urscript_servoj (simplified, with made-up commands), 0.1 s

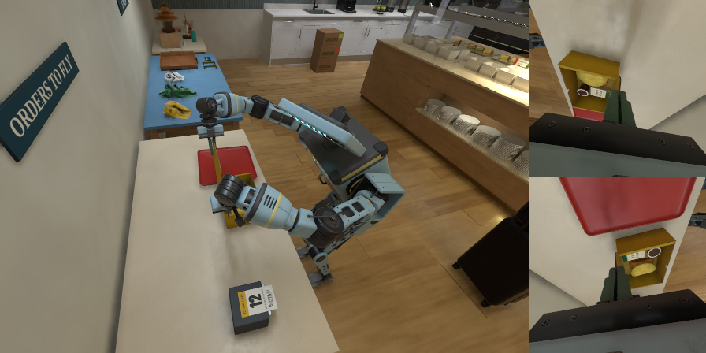R joints 142 30 -90 59 -60 94 -55, 634 -189 198, 0 40 -92, -100 2 0, 2. L joints 138 27 -83 57 -66 96 -53, 637 159 193, 0 -41 -91, 100 0 -1, 2. Torso joints 320. Base. Camera 712 734 893, -25 -69 -68, -95 30 5
right: servoj([2.4810, 0.5246, -1.5681, 1.0218, -1.0528, 1.6441, -0.9631])
right: rq_move(250)
left: servoj([2.4108, 0.4627, -1.4411, 1.0015, -1.1447, 1.6708, -0.9218])
left: rq_move(250)
set_torso([0.320])
set_base([0.000, 0.000, 0.0000])

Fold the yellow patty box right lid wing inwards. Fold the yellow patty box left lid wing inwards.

right: servoj([2.4895, 0.5717, -1.5710, 1.1204, -1.0637, 1.5897, -0.8570])
right: rq_move(255)
left: servoj([2.4142, 0.4997, -1.4444, 1.0845, -1.1516, 1.6321, -0.8156])
left: rq_move(255)
